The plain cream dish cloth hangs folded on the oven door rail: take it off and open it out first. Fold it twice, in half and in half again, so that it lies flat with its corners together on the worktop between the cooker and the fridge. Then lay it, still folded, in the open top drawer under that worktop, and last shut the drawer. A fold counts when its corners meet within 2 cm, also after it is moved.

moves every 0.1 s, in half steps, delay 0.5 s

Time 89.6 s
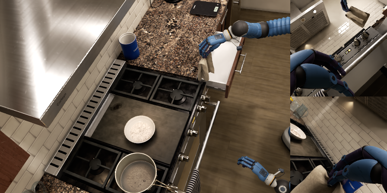C552 R541787529453588494413452485000t515536644i522550642m506551643r489554636e648827612 L580890403438556554543583463037t515484645i523433642m506433642r489432637e735839355

R479496561526460491500
R481498561526460491500
R483496561524462491500
R487496561524462491500
R491496563526462491500m500493496
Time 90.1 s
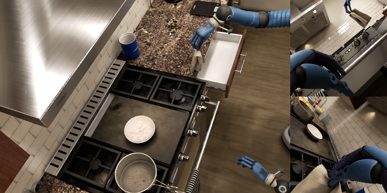C552 R534786546465593492421465450000t515536644i522550642m506551643r489554636e649816624 L580891403438556554543583463037t515484645i523433642m506433642r489432637e735840355

R497496568526468491500
R506496576522476493500
R520496585520486493500
R531496593518496495500
R539494598516500495500i498489495
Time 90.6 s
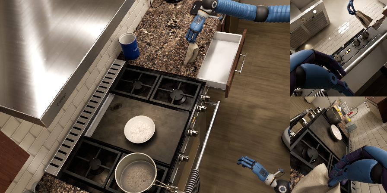C552 R529787564474597502444487418000t515536644i522549642m506551643r489554636e646805625 L580891403438556554543583463037t515484645i523433642m506433642r489432637e735840355

R543496598516500495500
R545496596518500495500
R545496594518500495500e537482552
R545494596516500495500
R545496598516500495500
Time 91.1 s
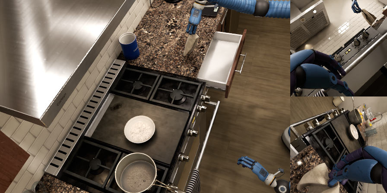C552 R532787587479596517460507409000t515537644i522550642m506552643r489554636e648797631 L580891403438556554543583463037t515484645i523433642m506433642r489432637e735840355

R545496596516500493500
R545496596516500493500
R541498592516500495500
R532504582516500495500
R506522544512500497500
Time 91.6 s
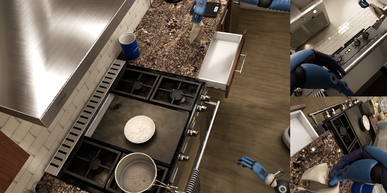C552 R543787614483593531461523411000t515537644i523549642m506552643r489554636e659793647 L580891403438556554543583463037t515484645i523433642m506433642r489432637e735840355

R480540503506500500500
R470546467506500498500
R473538449508500496500 L502498498
R477530439506500496500
R477526437506502496500 L504494498
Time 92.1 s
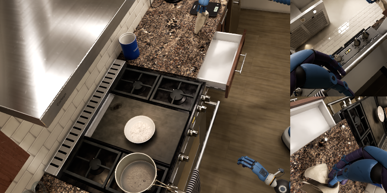C552 R553788640488589545463537415000t515537644i523549642m506552643r489554636e670788659 L580890403438556554543583463037t515484645i523433642m506433642r489432637e735840355

R477526437506502496500
R475526435504500496500 L502496500
R477528437502500498500
R477530441500502498500
R479534445498502498500
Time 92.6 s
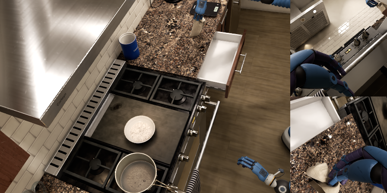C552 R547799633490586550464543417000t514537644i523549642m506552643r489553636e665793653 L580891403438556554543583463037t515484645i523433642m506433642r489432637e735840355

R479536445496500500500
R479538447494502500500
R479540447494502498500
R481542449492502500500e480518465
R484542455490502503500
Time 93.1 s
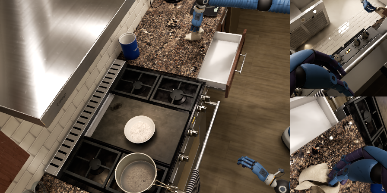C552 R540808617494585552464547419000t514537644i523549642m506552643r489553636e655797642 L580891403438556554543583463037t515484645i523433642m506433642r489432637e735840355

R486540461488500503500
R486542463486500503500
R486542465486502503500
R486542463486502503500t502519497
R488536467486500503500
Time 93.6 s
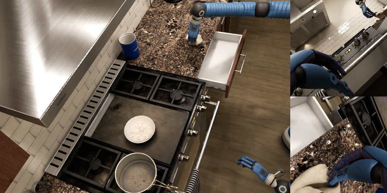C552 R533820602496588548463543417000t514537644i523549642m506552643r489554636e650803633 L580891403438556554543583463037t515484645i523433642m506433642r489432637e735840355

R490534470484500503500
R491530474484500505500
R493524478486502505500
R495516482
R497508486496500502500
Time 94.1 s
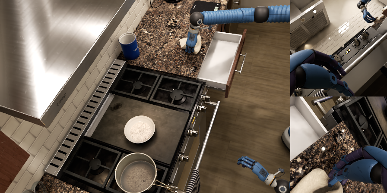C552 R528833592495593536462532413000t514537644i523549642m506552643r489553636e649809628 L580891403438556554543583463037t515484645i523433642m506433642r489432637e735840355

R499502490
R502500496m499492496
hold
hold
Rt502516498i498491496m500493496r500501500
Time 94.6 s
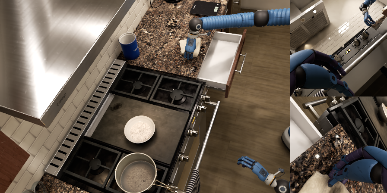C552 R525842585493597525460520411000t514537643i523549642m506552643r489553636e649815625 L580890403438556554543583463037t515484645i523433642m506433642r489432637e735840355

Rt501502501i500501499m500501498r500505501
Rt501487501i500512500m500509499r500510501
Rt501482501i500515500m500512499r500510501
Rt501481500i500513500
Rt500488500
Rt500497500i501506501
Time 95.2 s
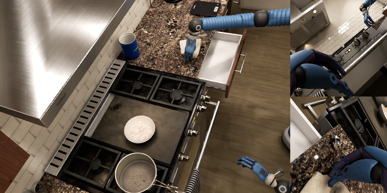C552 R525843584492597524460519410000t514537643i523549642m506552643r489554636e649815625 L580891403438556554543583463037t515484645i523433642m506433642r489432637e735840355

Rt500501500
R504484500i501504502
R504462504t500502500
R509446510t500501500i500500501
R513442515500500502500i500498499
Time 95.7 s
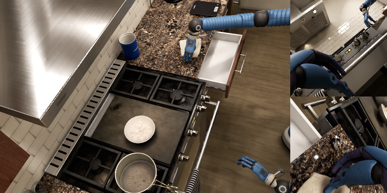C552 R525843584492597524460519410032t515517644i522563641m506565642r489565637e649815625 L580891403438556554543583463037t515484645i523433642m506433642r489432637e735840355

R522448531498500506500t500498500i500500499m500502500r500502500
R533456552495500510500
R539462566493498514500t500497500i500502500m500503500r500503500
R542462572493498516500t500497500i500502500r500503500e554496573
R542464570493498514500t500497500i500503500m500503500r500503500e556490571 L502496500
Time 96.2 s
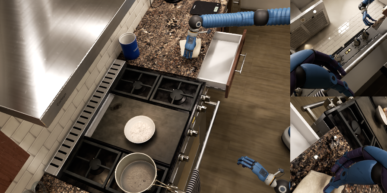C552 R526835585492597524460519410033t515518644i523567643m506565642r489565638e649813625 L580891403438556554543583463037t515484645i523433642m506433642r489432637e735840355

R544464570493500514500t500497500m500503500r500503500
R544464570493500514500t500497500i500503500m500503500r500503500
R542464570493498514500t500497500i500503500m500503500r500503500 L502498498
R533472554495498512500
R517484525
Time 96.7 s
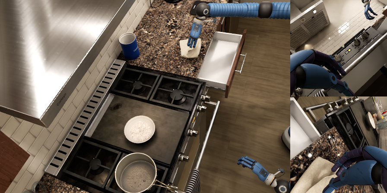C552 R534825601480596519460510409039t515515644i523568642m506568642r489569638e660811641 L580890403438556554543583463037t515484645i523433642m506433642r489432637e735840355

hold
L502498498
hold
hold
L502494500
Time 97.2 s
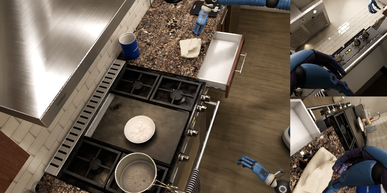C552 R542817617468594514460500408047t515510644i524573642m506573642r489573638e676806660 L580890403438556554543583463037t515484645i523433642m506433642r489432637e735840355

R506492496
hold
hold
hold
R496506506494518496500
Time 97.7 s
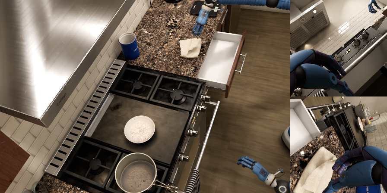C552 R542817617469594514460500408047t515510644i524573642m506573642r489573638e677806661 L580890403438556554543583463037t515484645i523433642m506433642r489432637e735840355

R489518515490536493500
R487524519488542491500
R487524517488542491500m500499500
R487522517488542493500
R487522519488542493500
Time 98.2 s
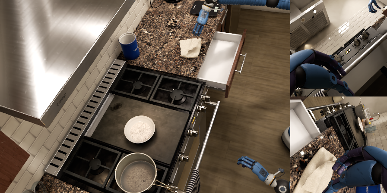C552 R543817617469594514458499409047t515510644i524573642m506573642r489573638e677806661 L580890403438556554543583463037t515484645i523433642m506433642r489432637e735840355

R487522519488542493500
R487522519488542493500
R487522519488542493500
R487522519488542493500i499499500r500499500
R489522519488542493500t500502500i499498500m500499500
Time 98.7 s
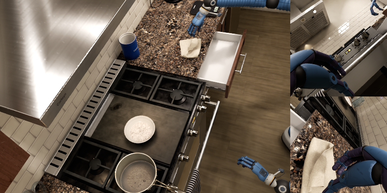C552 R539825622483598511427495432047t515510644i524573642m506572642r489573638e677808660 L579890403438556554543583463037t515484645i523433642m506433642r489432637e735840355

R489520519488540493500t500500499i500499500m501500500
R495512512492524494500m500501500
R500502502498508498500m500501500
Rt500499500
hold
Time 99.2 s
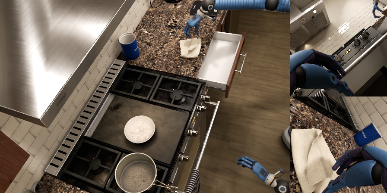C552 R535832627494600503406495467047t515510644i523572642m506572642r489573638e676811658 L580890403438556554543583463037t515484645i523433642m506433642r489432637e735840355

R504494500
hold
hold
R502496502
hold
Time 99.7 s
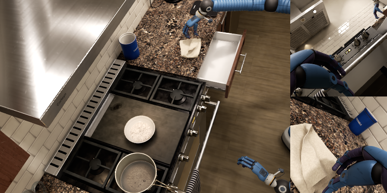C552 R534835629498600499402497482046t515511644i523571642m506572642r489572638e675812657 L580890403438556554543583463037t515484645i523433642m506433642r489432637e735840355

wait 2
R500512496500496500500t500502501i500499500m500499500r500499500
R498528496500492500500t500506501i499497499m500498499
R498526498t500501500i500499500m500499500
R500514500t500505500i500497499m500498499
R502508498t500498499i500501500m500500501
R504506498 L504496498
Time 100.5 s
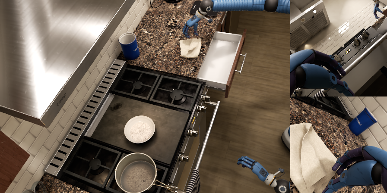C552 R534835629498600499402497482046t515511644i523571642m506572642r489572638e675812657 L580890403438556554543583463037t515484645i523433642m506433642r489432637e735840355

Ri500502501
R504498500t500498500
hold
Rt500498500m500500499
hold
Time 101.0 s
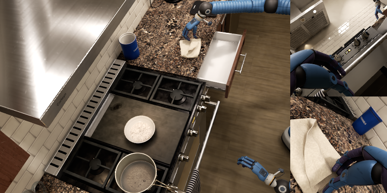C552 R533842629498600499402498478039t515515645i523569641m506570642r489572638e675814656 L579890403438556554543583463037t515484645i523433642m506433642r489432637e735840355

R502498498500498502500
R502500498t500497500i500502500m500502500r500502500
R500500500500500502500t500496499i500503500
R498500500500502502500i500502500
R498500498t500494499i500504500m500504500r500504500
R496500498500502500500t500495499i500501500m500502500r500502500
R496500498500502500500t500492499i500504500m500504500r500504500
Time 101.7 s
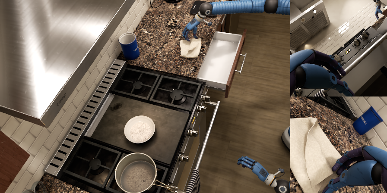C552 R533843629497600499403497478044t515512644i523571642m506571642r489572638e675815656 L580890403438556554543583463037t515484645i523433642m506433642r489432637e735840355

R496498496t499495499i500501500m500502500r500502500
R496498496500502502500t499492499i500505500m500505500r500505500
R498498498t500495499i500503500m500503500r500503500
R498498500500502502500t500493499i500505500m500505500r500505500
R498498500
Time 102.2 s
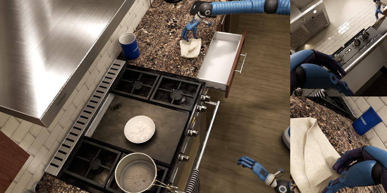C552 R532843629497600499402497478052t515508644i523575642m506575642r489575638e674815655 L580890403438556554543583463037t515484645i523433642m506433642r489432637e735840355

R496498498500502500500t500493498i500506500m500506500r500506500
R496498498t501496499i500504500m500504500r500504500
R496496498500502502500t501494498i500506500m500506500r500506500
R498496498t501496499m500503500r500503500
R498496498500502502500t500494499i500506500m500505500r500505500
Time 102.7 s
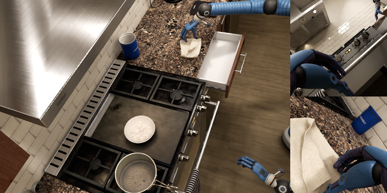C552 R530843629497600499402497480067t515498642i523580642m506580642r489581638e673816654 L580890403438556554543583463037t515484645i523433642m506433642r489432637e735840355

R496496498500504502500t500496499i500503500m500503500r500503500
R496496498t500495502i500505500m500505500r500505500
R498496498t500495499m500504500r500504500
R500496498t501497497
Rt501501497
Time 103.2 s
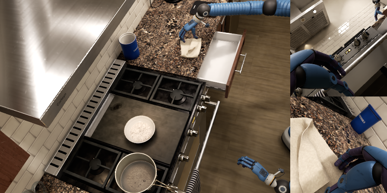C552 R528843629497600499402497482083t515491641i523588642m506588642r489589638e672816652 L580890403438556554543583463037t515484645i523433642m506433642r489432637e735840355

hold
hold
Rt500502498
Rt500504502
Rt500504503
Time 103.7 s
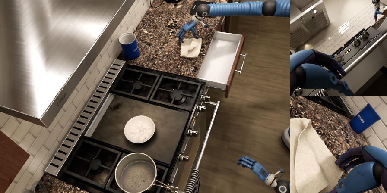C552 R527843628496600500401496483097t515482639i523594642m506594642r489595638e671816651 L580890403438556554543583463037t515484645i523433642m506433642r489432637e735840355

hold
Rt499502502
R506494500t499501502i500499499m500498500r500498500
R512486501498498502500t499505504i500498500m500499500r500496500
R518482503498498504500t500509503i500495500m500497500r500494500e513492515
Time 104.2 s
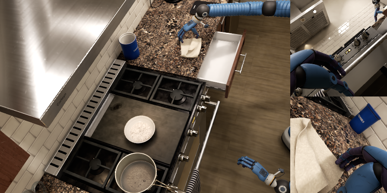C552 R527844628496600499401496483093t516486639i523594642m506595642r489595638e671816651 L580890403438556554543583463037t515484645i523433642m506433642r489432637e735840355

R520482503500498504500t500501500i500497500r500498500
R518484501t500502497i500496500m500495500r500498500
R512490499500498500500r500498500
R508494500i500496500m500495500r500496500
R506494500500498500500t500503500i500496500m500496500r500496500
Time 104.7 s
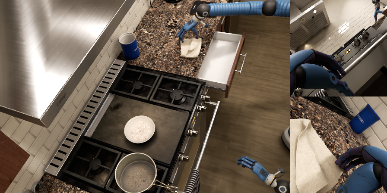C552 R528842628496600499402496483089t515489643i523593642m506593642r489593638e672816652 L580891403438556554543583463037t515484645i523433642m506433642r489432637e735840355

R506494500t500504501i500495500m500495500r500495500
R508494500500498498500t500504501i500496500m500496500
R508496500i500495500m500495500r500495500
R508496500t500504500i500496500m500496500r500496500
R508496500500498500500t500504500i500495500m500495500r500495500
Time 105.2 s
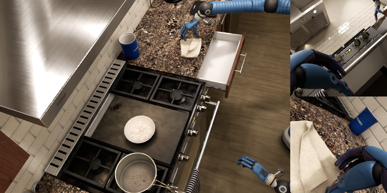C552 R531840629494600499402494481079t515493642i523588642m506588642r489588638e675814656 L580891403438556554543583463037t515484645i523433642m506433642r489432637e735840355

R508494500500498498500t500504500i500496500m500496500r500496500
R508496500t500505501i500495500m500495500r500495500
R508496500502498498500t500505501i500496500m500496500r500496500
R508496500t500505501i500495500m500495500r500495500
Rt500504500
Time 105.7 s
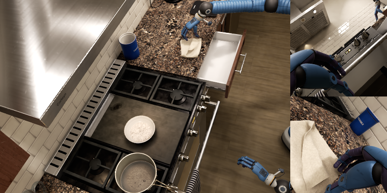C552 R532841629495600499402495480067t515498643i523580642m506580642r489581638e676813657 L580890403438556554543583463037t515484645i523433642m506433642r489432637e735839355

R506500500t500504500
R504508500500498498500t500501500r500499500
R504512498500498496500t500505501i500496500m500498500
R502514498502500496500t500502500i500499500m500499500
R502508500t500505501i500498500m500499500r500497500
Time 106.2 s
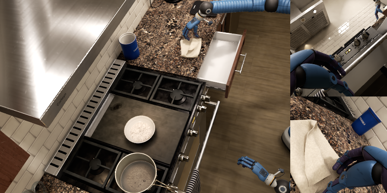C552 R533841629497600499402497478053t515506644i523574642m506574642r489575638e676813657 L580890403438556554543583463037t515484645i523433642m506433642r489432637e735839355

Rt500502500i500502500m500501500r500500499
Rr500501500
Ri500502500
Ri500502500m500501501
R500506498t499498500i500505500m500504501r500502500
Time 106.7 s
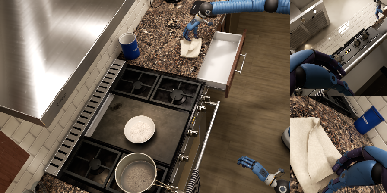C552 R534843629499600500403499477044t515511644i523569642m506570642r489572638e675814656 L580890403438556554543583463037t515484645i523433642m506433642r489432637e735839355

R498506498498502504500t499500500i500503500m500502501r500501500
R498506498t499497500i500506501m500506501r500504500
R498506498498502504500i500502501r500501500
R496506498500502506500t500496499i500503500m500508500r500504500
R496504498500502506500t500498500i500501500m500505500r500501500
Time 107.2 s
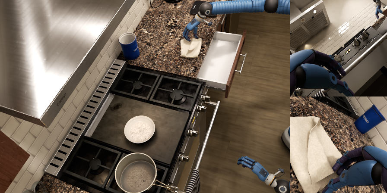C552 R534843629500600500403500478044t515511644i523570642m506571642r489572638e675814656 L580890403438556554543583463037t515484645i523433642m506433642r489432637e735839355

R496506498t500496500i500503500m500507500r500504500
R496506498i500502500m500502500
R496506498498502504500t500496499i500504500m500502500r500506500
R496506498r500503500
R496506498t500495499i500505500m500504500r500505500
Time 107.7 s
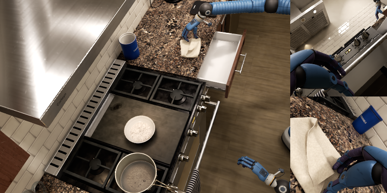C552 R533843629497600500402497479057t515505643i523576642m506578642r489576638e675814656 L580890403438556554543583463037t515484645i523433642m506433642r489432637e735839355

R496506498500502502500t499498500i500502500m500501500r500502500
R496506498t499496499i500505500m500504500r500505500
R496506498500502504500i500502500m500502500r500502500
R496506498t500496499i500505500m500505500r500505500
R496506498500502504500i500502500m500502500r500502500
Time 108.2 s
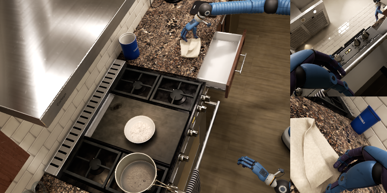C552 R531843629496600499402496481068t515498642i523581643m506582642r489582638e674815655 L580890403438556554543583463037t515484645i523433642m506433642r489432637e735839355

R496506498t500496500i500505500m500505500r500505500
R496506498t500495502i500507500m500507500r500507500
Rt500493498
R502506500500502504500t500496497
Rt500499497
